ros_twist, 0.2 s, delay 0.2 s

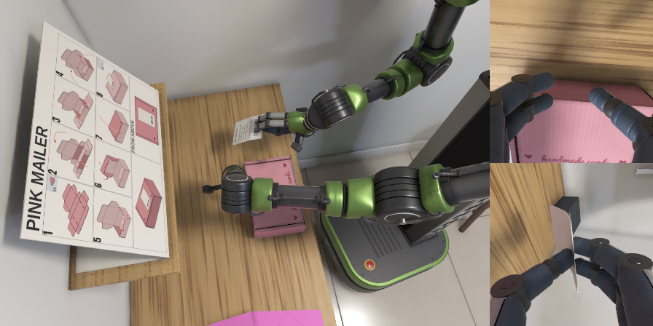R 490 -264 1032, 80 -47 -36, 36 -10 93, 0, tips 0 -4 144, 12 7 146, -12 7 146. L 626 -118 947, 3 -1 -100, -23 -97 0, 33, tips 0 26 145, 12 -24 146, -12 -25 147. Base. Camera 687 254 1966, -11 -42 -90, -93 36 -5

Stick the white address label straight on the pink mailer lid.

right_twist: {linear: {x: 0.003, y: 0.182, z: -0.032}, angular: {x: 0.08, y: -0.09, z: 0.37}}
right_gripper: {position: 0.000}
right_thumb: {thumb_x: 0.000, thumb_y: 0.000, thumb_z: 0.000}
right_index: {index_x: 0.000, index_y: 0.000, index_z: 0.000}
right_middle: {middle_x: 0.000, middle_y: 0.000, middle_z: 0.000}
left_twist: {linear: {x: 0.000, y: 0.000, z: 0.000}, angular: {x: 0.00, y: 0.00, z: 0.00}}
left_gripper: {position: 0.034}
left_thumb: {thumb_x: 0.000, thumb_y: 0.000, thumb_z: 0.000}
left_index: {index_x: 0.000, index_y: 0.000, index_z: 0.000}
left_middle: {middle_x: 0.000, middle_y: 0.000, middle_z: 0.000}
cmd_vel: {linear: {x: 0.000, y: 0.000}, angular: {z: 0.00}}
